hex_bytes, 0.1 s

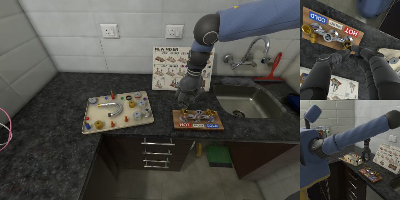R 183 481 471, -1 100 0, -96 -1 -27, 0, tips 0 -10 176, 15 12 178, -15 8 177. Base. Head -6 44. Camera 620, 0 70 72, 100 0 0

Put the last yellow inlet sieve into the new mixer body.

80A7EE8397F8803826FFF8007EE80E800800800800800800800800800800800
